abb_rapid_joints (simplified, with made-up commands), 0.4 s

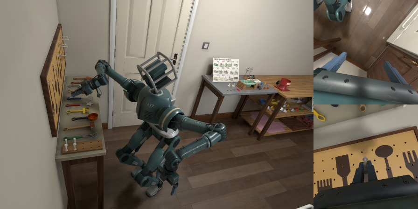R joints 131 55 -104 124 59 -91 85, 500 -270 270, 82 -32 -48, 36 93 0, 11. L joints 19 114 -27 114 109 -76 12, 317 471 58, 0 0 -100, 0 100 0, 110. Torso joints 240. Base. Camera 860 816 961, -61 -58 -54, -75 64 15
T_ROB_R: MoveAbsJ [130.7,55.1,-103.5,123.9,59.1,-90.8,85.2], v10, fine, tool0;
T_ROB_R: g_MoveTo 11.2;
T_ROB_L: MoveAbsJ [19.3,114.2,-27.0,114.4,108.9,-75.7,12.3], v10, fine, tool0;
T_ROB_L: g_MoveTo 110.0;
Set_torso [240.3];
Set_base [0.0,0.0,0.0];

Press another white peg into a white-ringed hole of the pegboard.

T_ROB_R: MoveAbsJ [138.3,73.3,-102.5,130.7,45.6,-85.7,72.6], v400, fine, tool0;
T_ROB_R: g_MoveTo 0.2;
T_ROB_L: MoveAbsJ [19.2,114.2,-27.0,114.5,108.7,-75.5,12.4], v10, fine, tool0;
Set_torso [241.2];
